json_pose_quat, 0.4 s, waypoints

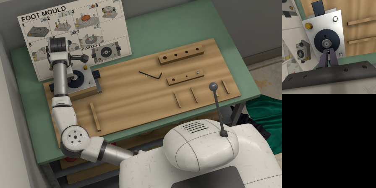R 781 274 112, 1 0 -100, -100 -4 -1, 9. Base. Camera -196 278 1684, 46 -15 -88, -30 -95 1
{"arm": {"position": [0.781, 0.274, 0.112], "rotation": [0.003, -0.722, 0.692, -0.002], "gripper": 0.009}, "base": [0.000, 0.000, 0.000]}

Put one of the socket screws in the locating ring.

{"arm": {"position": [0.780, 0.274, 0.110], "rotation": [0.006, -0.719, 0.695, -0.004], "gripper": 0.020}}
